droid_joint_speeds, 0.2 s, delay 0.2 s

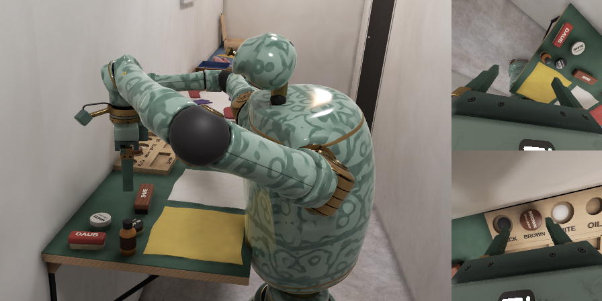R joints 78 99 -71 92 115 -83 37, 417 -632 86, 23 -7 -97, -33 -94 -1, 75. L joints 132 23 -95 97 155 -114 112, 470 65 260, 0 0 -100, 0 -100 0, 110. Torso joints 221. Base. Camera 494 976 674, -24 -90 -36, -97 23 6

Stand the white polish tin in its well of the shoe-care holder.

[-0.10, -0.15, 0.18, 0.60, -0.20, -0.12, 0.82, 0.32, 0.00, 0.00, 0.00, 0.00, 0.00, 0.00, 0.00, 0.00, 0.000, 0.000, 0.000, 0.00]
